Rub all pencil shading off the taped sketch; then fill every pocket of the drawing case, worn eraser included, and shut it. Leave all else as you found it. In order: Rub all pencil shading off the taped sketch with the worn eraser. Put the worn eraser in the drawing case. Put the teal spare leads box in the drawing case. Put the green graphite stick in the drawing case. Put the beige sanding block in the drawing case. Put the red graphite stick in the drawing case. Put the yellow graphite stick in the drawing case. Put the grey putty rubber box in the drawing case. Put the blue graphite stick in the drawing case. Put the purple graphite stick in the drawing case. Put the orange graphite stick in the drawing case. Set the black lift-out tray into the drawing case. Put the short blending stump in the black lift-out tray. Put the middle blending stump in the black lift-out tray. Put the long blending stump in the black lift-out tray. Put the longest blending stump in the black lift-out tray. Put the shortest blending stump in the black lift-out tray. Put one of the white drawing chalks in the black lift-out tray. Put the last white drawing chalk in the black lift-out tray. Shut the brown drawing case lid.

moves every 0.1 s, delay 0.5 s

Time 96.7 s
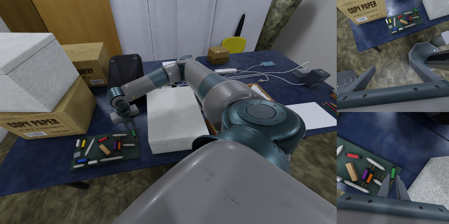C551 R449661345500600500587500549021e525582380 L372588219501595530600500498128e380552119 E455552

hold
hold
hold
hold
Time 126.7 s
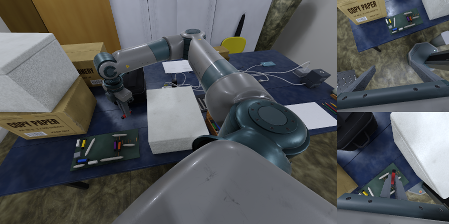C551 R452625349498600500581502442012e530557385 L372588219501595530600500498128e380552119 E455552

R576480514500483499500
R577485513500483499500
R578488512500483499500
R579493512500483499500
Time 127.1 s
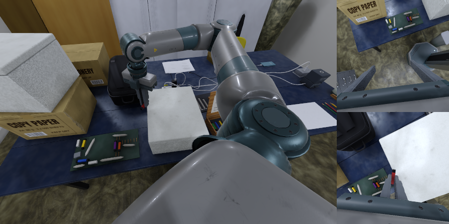C551 R477613354498600500592502460012e557550385 L371589219501595530600500498128e380552119 E455552

R579498511500483499500
R579504510500484499500e572507440
R577509509500484499500e566508436
R576515508500485499500e559509433
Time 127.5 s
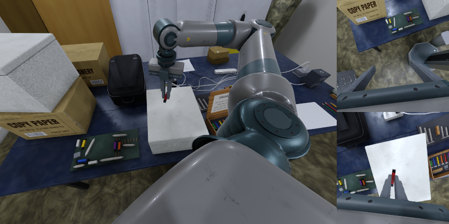C551 R503606358498600500598502480012e586549376 L371589219501595530600500498128e379552119 E455552

R575520507500485499500e552509430 Le500498501
R573527506501486499500e546508429
R571532505501487500500e537505431
R568538504501491500500e529504437 Le499501501
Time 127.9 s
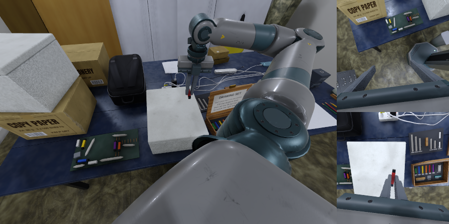C551 R530605363499600500600501501012e615551356 L371589220501595530600500498128e379552119 E455552

R565541504e522504443
R561547503e516504452
R558551502e511506460
R553556501e509506467
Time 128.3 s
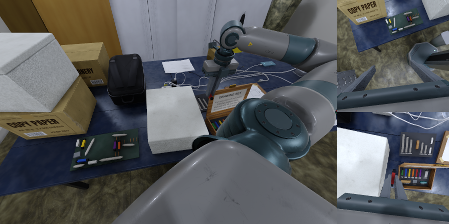C551 R557611365499600499598501519012e634554331 L371588220501595530600500498128e379552120 E455552

R548559501e505508477
R542560500e503508485
R535557499e501512491
R524547499e500510497
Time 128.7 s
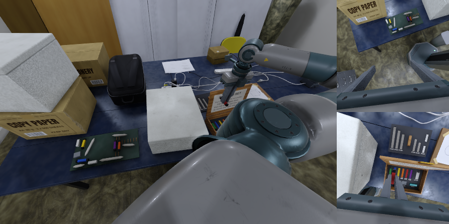C551 R580626367499600499596502527012e643555310 L371588220501595530600500498128e378552120 E455552

R515535499e499511500
R507520499e499505502
Re499503502
hold
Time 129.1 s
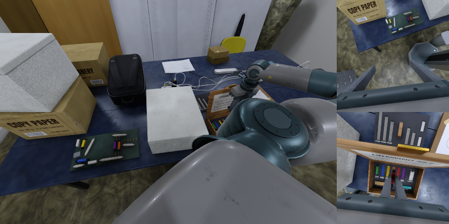C551 R598647367499600499596501527012e646558301 L371588220501595530600500498128e378552120 E455552

hold
hold
hold
hold
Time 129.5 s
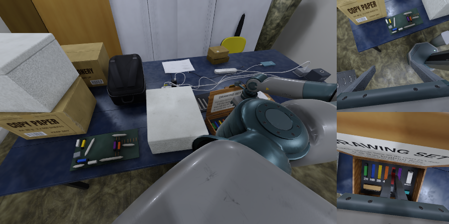C551 R605661367499600500596501527012e646561300 L371588220501595530600500498128e378552120 E455552

hold
hold
R499500499
hold
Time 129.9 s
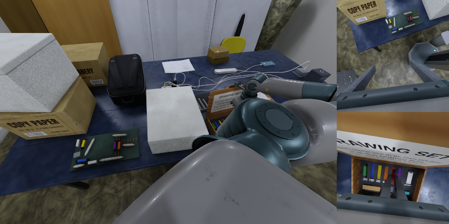C551 R605662367499600500596501527012e646561300 L371588220501595530600500498128e378552120 E455552

hold
hold
hold
hold
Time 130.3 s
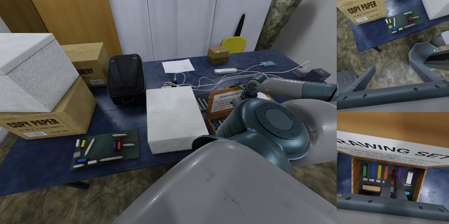C551 R605662367499600500596501527012e646561300 L371588220501595530600500498128e378551120 E455552

hold
R500509498500500499500
R501519497
R501523497e498508505
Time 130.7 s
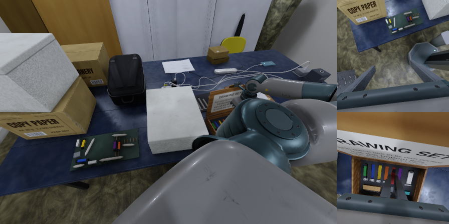C551 R604662367499600500596501527012e646561300 L371588220501595530600500498128e378551120 E455552

R501520499
R500516499
R500514500
R500509499
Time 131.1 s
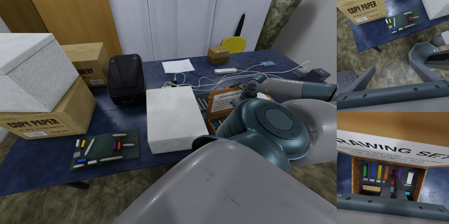C551 R605663367499600500596501527012e645561301 L371588220501595530600500498128e378552120 E455552

hold
hold
hold
R501499499500500500510
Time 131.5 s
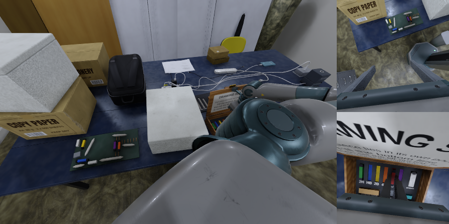C551 R605670366500600500596500527012e645564303 L371588220501595530600500498128e378552120 E455552

R501499500500500500506
hold
hold
R500498499
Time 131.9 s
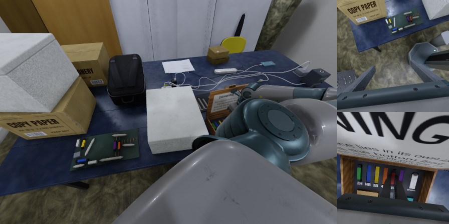C551 R605673366500600500596500527012e644564304 L371588220501595530600500498128e378552120 E455552

R500491499
R499481499e503496491
R493464500e503492491
R485449501e503489492
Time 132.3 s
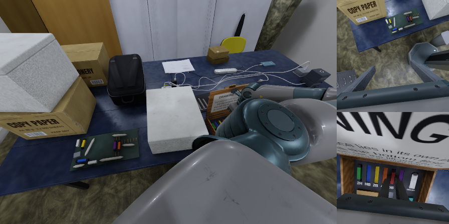C551 R605673366500600500596500527018e645564304 L371588220501595530600500498128e378552120 E455552

R472439502e501486501
R461435502500500500503e499485510
R450437502e496489521
R443441501e492492532
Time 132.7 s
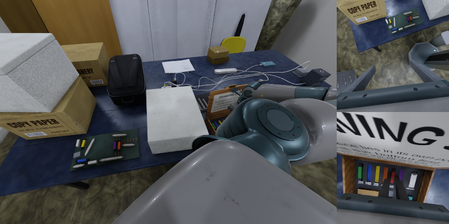C551 R605670366500600500596500527018e645563303 L371588220501595530600500498128e378552120 E455552

R437446501500500500500e487496543
R433450501501501500500e482496552
R430456500e476497560
R427460499501502501500e469496566
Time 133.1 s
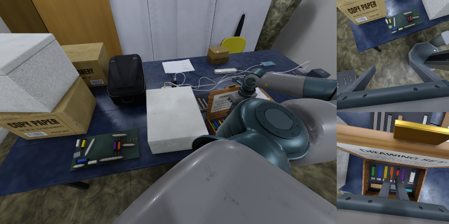C551 R596651367500600500596500527018e645559302 L371588220501595530600500498128e378552120 E455552

R424465498e462493571
R422470497502501501500e454492573
R421476495502501501500
R420480494502502501500
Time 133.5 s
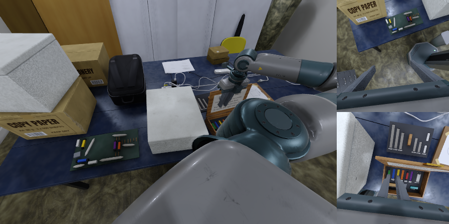C551 R575631368500600501596499527021e642557315 L371588220501595530600500498128e378552120 E455552

R420485492502502501500
R420489491
R419494489502501502500
R419497489502502502500
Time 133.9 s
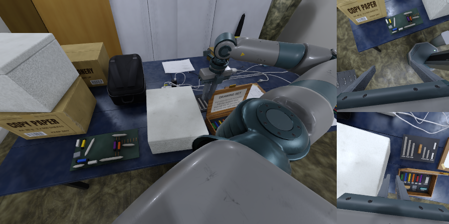C551 R549618368500600503597499525021e629555340 L371588220501595530600500498128e378551120 E455552

R419501488502502502500e408490540
R420505487502502501500e408493533
R420509486502502501500e408495525
R421513484502502502500e407500516
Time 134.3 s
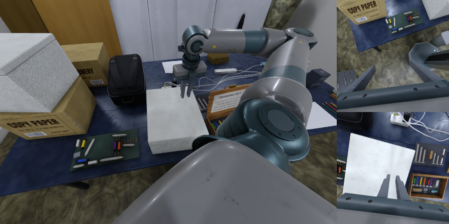C551 R520612366500600506597498523021e605550365 L371588220501595530600500498128e379552120 E455552

R422516483502501502500e410504509
R423519483502501502500e412507502
R423521483502501502500
R425525482502501502500
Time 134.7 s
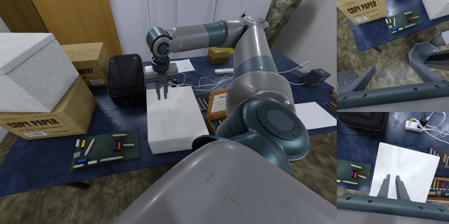C551 R491612362500600508598499520021e573547381 L371588220501595530600500498128e379552119 E455552

R426527481503501501500
R427529480503501501500
R428531480502502502500
R430534480502501502500
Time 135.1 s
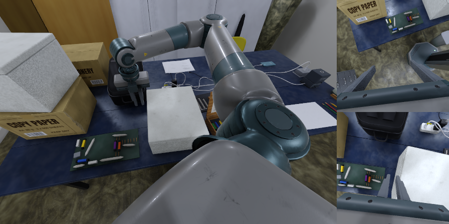C551 R463618356499599511598499518021e540547386 L371588219501595530600500498128e379552119 E455552

R432536479
R432538478
R433539478501500501500
R435541477
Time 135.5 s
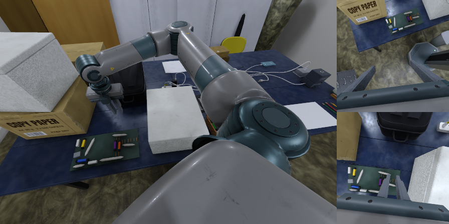C551 R436627350499599513599498517021e510552381 L372588219501595530600500498128e380552119 E455552

R439541478
R444540479
R456534484501500502500
R469527488
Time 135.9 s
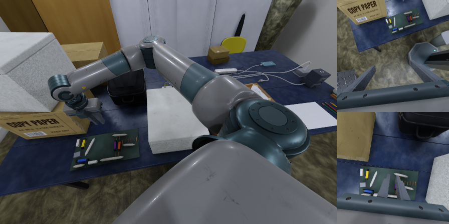C551 R410639342499599515599499515021e486561370 L372588219501595530600500498128e380552119 E455552

R484515495
hold
hold
hold
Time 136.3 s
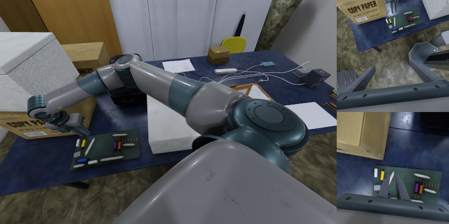C551 R388654333500599515599498515021e467570353 L372588220501595530600500498128e380551120 E455552

hold
hold
hold
hold
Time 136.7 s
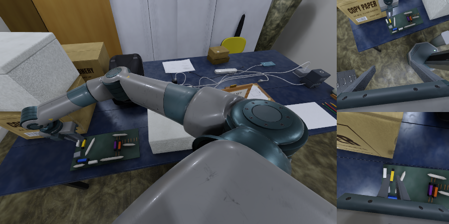C551 R379661330499599515599499515021e460575344 L372588220501595530600500498128e380551120 E455552

hold
hold
R502499501
hold
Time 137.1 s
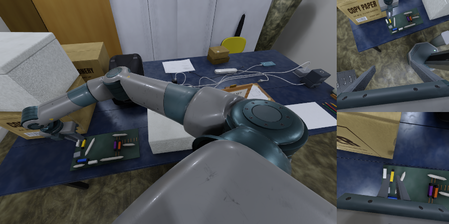C551 R379661330498599516599500515021e460575344 L372588220501595530600500498128e380551120 E455552

hold
hold
hold
hold
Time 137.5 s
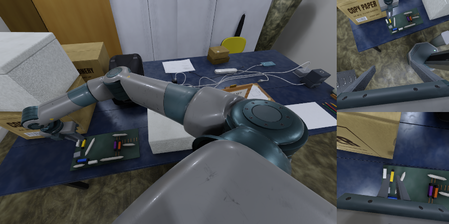C551 R379661330498599516599500515021e460575344 L372588220501595530600500498128e380551120 E455552

hold
R501508499499500500500
R500517497
R499522497
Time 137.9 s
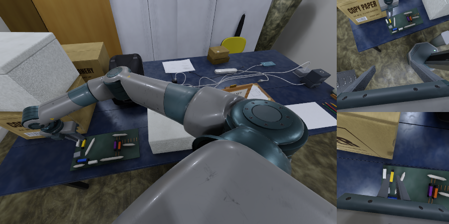C551 R379661331498599516599500515021e460575345 L372588220501595530600500498128e380551120 E455552

R500520499
R500516501500500501500
R501514502
R501509501
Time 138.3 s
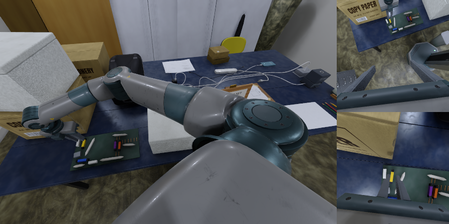C551 R379662331498599515599500515021e460575344 L372588220501595530600500498128e380551120 E455552

R501505501
hold
hold
hold
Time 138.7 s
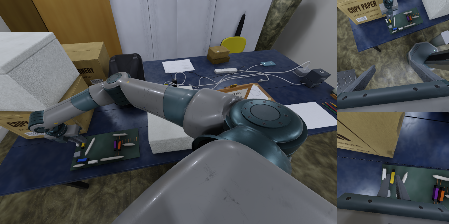C551 R379669330498599515599500515021e460580342 L372588220501595530600500498128e380551120 E455552

R502498500500500500489
hold
hold
hold
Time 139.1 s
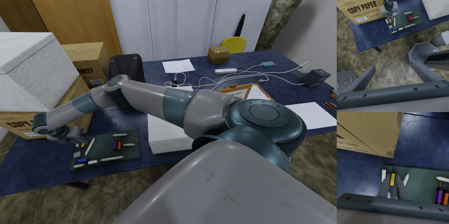C551 R379672330498599515599500515021e460581341 L372588220501595530600500498128e380551120 E455552

R501499500500500500497
R501499500500500500507
hold
hold
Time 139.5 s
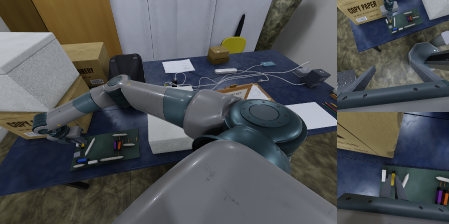C551 R379672330498599515599500515012e460581341 L372588220501595530600500498128e380551120 E455552

hold
hold
R501490500
R503480501
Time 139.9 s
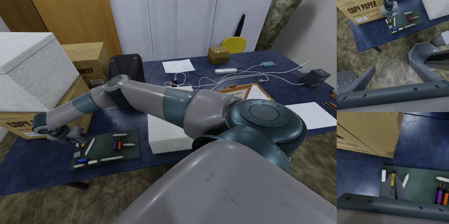C551 R379672331498599515599500515011e460581341 L372588220501595530600500498128e380551120 E455552

R513468505
R527461511
R542455518500499500500
R554453523
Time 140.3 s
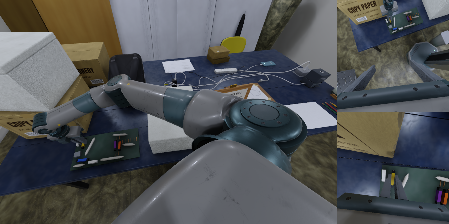C551 R379672330498599515599500515012e460581341 L372588220501595530600500498128e380551120 E455552

R561453526
R565454527499499499500
R567455526
R568457526500499499500
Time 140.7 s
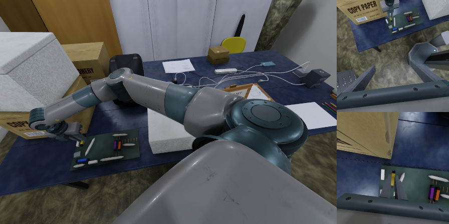C551 R382663332497599515599500515012e463576348 L372588220501595530600500498128e380551120 E455552

R569459525500499499500
R570460525500498499500
R571462524
R572463523e569475521
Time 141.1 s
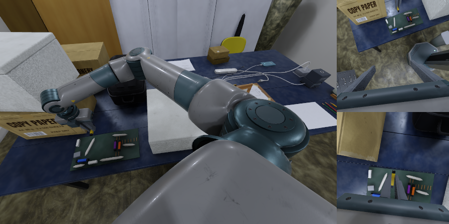C551 R402647340496599515599501517012e480565365 L372588220501595530600500498128e380552120 E455552

R573465522499499499500
R574466522
R575468521499498498500
R575469520
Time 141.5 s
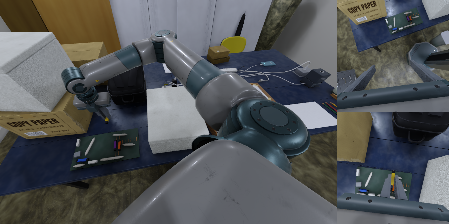C551 R425632349496599515598501518012e503556379 L372588219501595530600500498128e380552119 E455552

R577471518500498499500
R577472517e585491490
R579474516500499499500e588494484
R579477515500499499500e586497477
